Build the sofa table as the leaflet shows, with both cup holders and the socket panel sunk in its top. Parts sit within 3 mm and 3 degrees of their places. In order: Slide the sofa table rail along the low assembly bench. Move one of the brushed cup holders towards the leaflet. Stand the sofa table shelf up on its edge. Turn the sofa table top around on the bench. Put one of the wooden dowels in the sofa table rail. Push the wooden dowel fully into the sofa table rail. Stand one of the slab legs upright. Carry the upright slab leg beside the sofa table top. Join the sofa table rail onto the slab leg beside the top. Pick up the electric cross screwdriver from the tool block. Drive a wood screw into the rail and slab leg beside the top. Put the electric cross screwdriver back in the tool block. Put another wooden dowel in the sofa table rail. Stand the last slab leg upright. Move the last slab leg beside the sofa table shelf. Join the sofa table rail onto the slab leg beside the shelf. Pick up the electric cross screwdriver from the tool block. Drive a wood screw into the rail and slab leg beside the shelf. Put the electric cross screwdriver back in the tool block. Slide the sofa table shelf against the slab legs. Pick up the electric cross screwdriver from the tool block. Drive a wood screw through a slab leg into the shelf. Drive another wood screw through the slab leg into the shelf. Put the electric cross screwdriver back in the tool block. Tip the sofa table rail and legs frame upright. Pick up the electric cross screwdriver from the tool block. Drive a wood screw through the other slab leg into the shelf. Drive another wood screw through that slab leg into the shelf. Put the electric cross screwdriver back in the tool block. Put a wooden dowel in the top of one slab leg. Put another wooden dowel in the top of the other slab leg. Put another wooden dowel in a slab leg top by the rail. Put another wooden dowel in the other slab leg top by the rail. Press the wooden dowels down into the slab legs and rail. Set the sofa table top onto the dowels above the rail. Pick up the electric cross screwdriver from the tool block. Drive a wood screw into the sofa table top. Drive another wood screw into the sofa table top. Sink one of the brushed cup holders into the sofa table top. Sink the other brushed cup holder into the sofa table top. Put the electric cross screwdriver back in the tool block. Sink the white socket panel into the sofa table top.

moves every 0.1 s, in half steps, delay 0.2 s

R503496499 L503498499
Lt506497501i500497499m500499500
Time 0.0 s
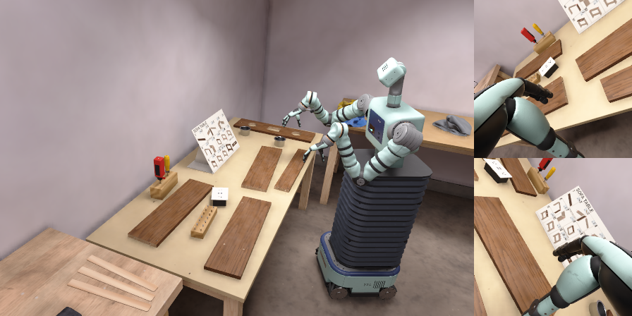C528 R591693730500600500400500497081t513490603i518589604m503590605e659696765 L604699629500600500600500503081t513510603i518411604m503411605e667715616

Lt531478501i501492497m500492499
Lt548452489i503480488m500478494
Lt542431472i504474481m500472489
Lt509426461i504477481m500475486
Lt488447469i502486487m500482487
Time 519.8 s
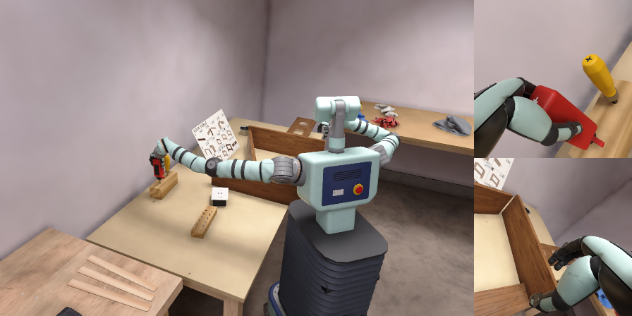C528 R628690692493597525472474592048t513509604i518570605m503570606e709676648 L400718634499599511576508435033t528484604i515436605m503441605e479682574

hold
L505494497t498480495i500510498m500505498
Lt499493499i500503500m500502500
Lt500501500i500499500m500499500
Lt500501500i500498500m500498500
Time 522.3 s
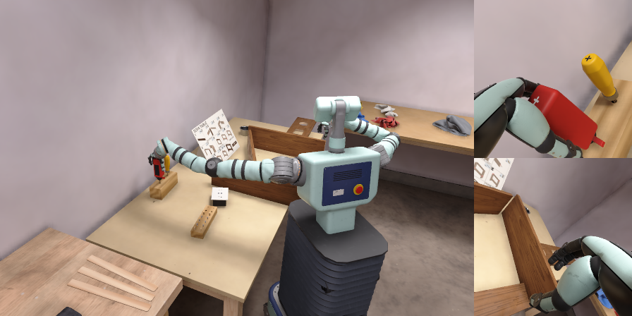C528 R628690692493597525472474592048t513509604i518570605m503570606e709676648 L400718634499599511576508435072t513503604i518419605m503418605e479682574

L505468497
L505456497
L510448495
L517446493
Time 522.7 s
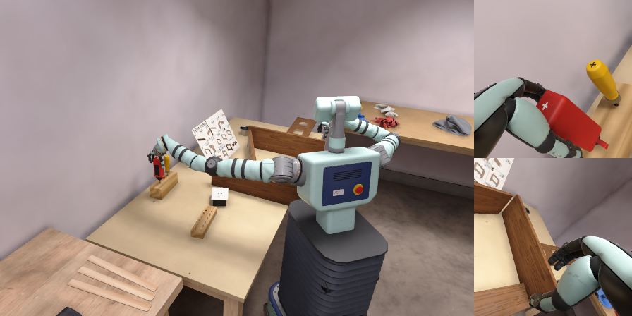C528 R628690692493597525472474592048t513509604i518570605m503570606e709676648 L400713634499599511576508435072t513503604i518419605m503418605e479681574

L523450488
L528454486
L528466486
L525478489
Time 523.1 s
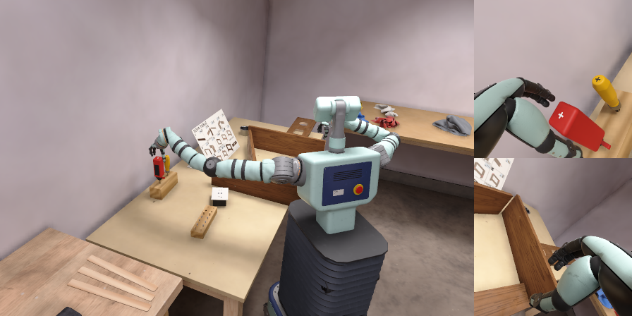C528 R628690692492597525472474592048t513509604i518570605m503570606e709676648 L403702632499599511576508435072t513503604i518419605m503418605e477680569

L514488494
L507494498
hold
hold
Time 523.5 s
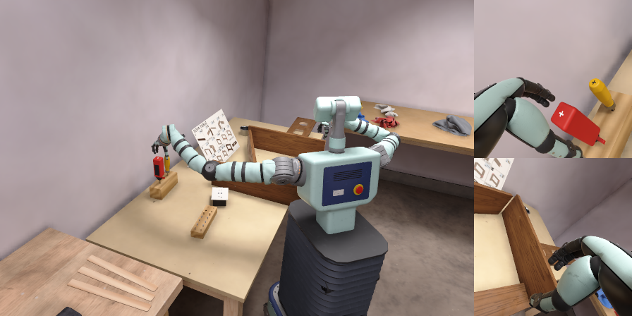C528 R628690692493597525472474592048t513509604i518570605m503570606e709676648 L407699631499599511576508435072t513503604i518419605m503418605e477681564

hold
Le503510516
Le509522530
Le511524537
Le513522538
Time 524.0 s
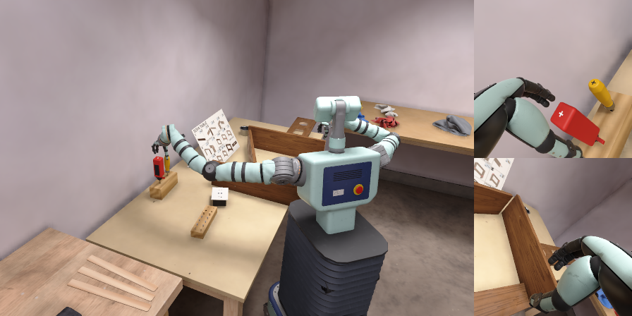C528 R628690692493597525472474592048t513509604i518570605m503570606e709676648 L407699630499599511576508435072t513503604i518419605m503418605e477682565

Le512518535
hold
hold
hold
